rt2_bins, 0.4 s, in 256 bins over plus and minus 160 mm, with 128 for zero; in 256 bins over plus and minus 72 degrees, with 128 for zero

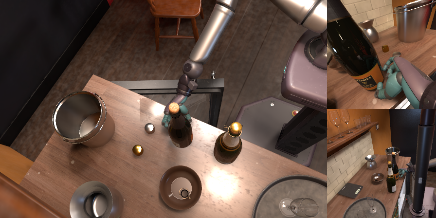R 428 400 937, -52 56 -64, 73 68 0, 23, tips 15 20 106, 16 75 107, 6 43 71, -10 40 63, -21 39 57. Camera 229 628 1855, 29 -27 -92, -88 -46 -14

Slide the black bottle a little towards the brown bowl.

0 128 128 128 128 128 128 204 128 128 128 127 127 128 128 129 126 127 129 127 128 129 126
